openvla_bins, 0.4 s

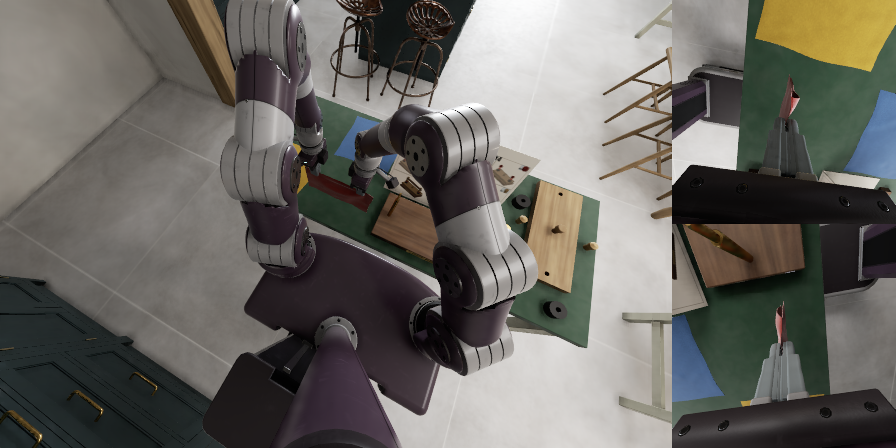R 84 -111 746, 0 37 93, -44 83 -33, 2. L -71 -184 774, 0 36 93, 44 -84 32, 2. Base. Camera 851, 0 -36 -93

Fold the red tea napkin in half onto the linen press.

165 145 121 128 128 128 0 166 146 121 128 128 128 0 128 128 128
